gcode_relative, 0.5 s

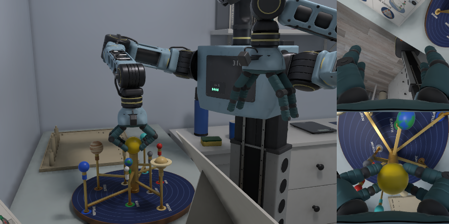R 453 -91 142, 0 0 -100, 81 -59 -1, 29, tips 19 -22 109, 19 22 109, -19 21 109, -19 -21 109. L 371 262 307, 0 0 -100, 0 -100 0, 112, tips 19 66 131, 19 -66 131, -19 -66 131, -19 66 131. Base. Camera 1007 615 448, -69 -70 -21, -71 70 0

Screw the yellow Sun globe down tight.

T1 G91 G1 X0.0 Y0.0 Z0.0 A0.1 B-0.1 C-2.6 S13.8
